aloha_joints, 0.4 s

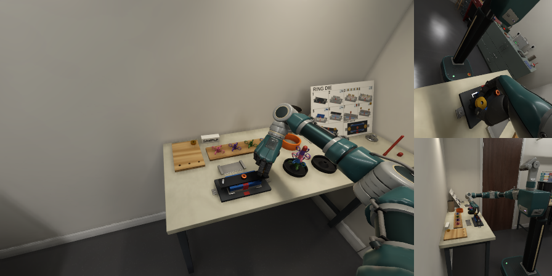R joints 70 58 -67 73 113 -108 -112, 489 -322 76, 2 3 -100, -66 75 1, 22, tips 15 28 124, 24 65 125, 7 66 125, -10 42 56, -22 41 51. Torso joints 618. Base. Head -11 38. Camera 138 -21 552, 77 -15 -62, -19 -98 0
[1.225, 1.014, -1.163, 1.281, 1.976, -1.883, -1.959, 0.23, 0.015, 0.028, 0.124, 0.024, 0.065, 0.125, 0.007, 0.066, 0.125, -0.010, 0.042, 0.056, -0.022, 0.041, 0.051, 0.618, 0.000, 0.000, 0.000, -0.195, 0.662]

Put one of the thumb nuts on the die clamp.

[1.133, 1.152, -1.095, 1.409, 2.052, -1.602, -1.590, 0.07, 0.017, 0.047, 0.118, 0.023, 0.055, 0.122, 0.006, 0.056, 0.121, -0.011, 0.042, 0.057, -0.021, 0.041, 0.051, 0.618, 0.000, 0.000, 0.000, -0.193, 0.662]
